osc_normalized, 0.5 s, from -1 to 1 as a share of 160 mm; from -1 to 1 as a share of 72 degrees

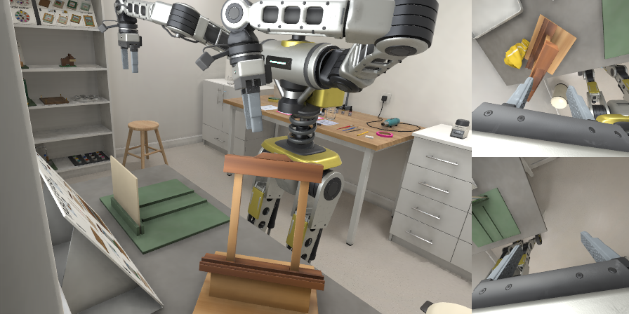R 422 -476 389, 0 0 -100, 0 -100 0, 110. L 390 270 357, -6 25 -97, -45 -87 -20, 64. Base. Camera 774 778 525, -53 -77 -35, -84 54 5

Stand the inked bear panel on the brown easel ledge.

[0.000, 0.000, 0.000, 0.000, 0.000, 0.000, -1.00, 0.158, -0.283, -0.046, -0.067, 0.041, 0.276, -0.16, 0.000, 0.000, 0.000]
